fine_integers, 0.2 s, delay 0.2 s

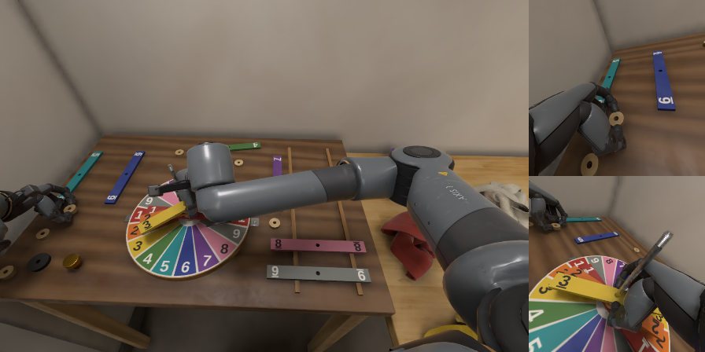R 500 91 62, -11 23 -97, 97 22 -6, 12, tips 17 26 108, 26 65 109, 6 44 64, -14 43 57. L 595 406 6, 5 -30 -95, -96 -29 4, 11, tips 17 -28 108, 26 -65 109, 6 -45 66, -13 -42 59. Base. Camera 129 -17 524, 67 -15 -73, -22 -98 0
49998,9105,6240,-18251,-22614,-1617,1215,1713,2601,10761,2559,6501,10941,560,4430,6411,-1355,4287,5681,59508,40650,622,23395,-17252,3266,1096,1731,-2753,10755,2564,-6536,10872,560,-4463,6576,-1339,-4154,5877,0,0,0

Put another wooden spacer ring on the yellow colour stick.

49929,9056,6274,-18264,-22613,-1619,1721,1695,2214,10856,2566,6774,10952,560,4432,6400,-1355,4188,5790,58647,37674,5513,22785,-17956,3187,0,1803,-3036,10695,2565,-6144,10758,560,-4476,6578,-1323,-4128,5910,1,0,-2
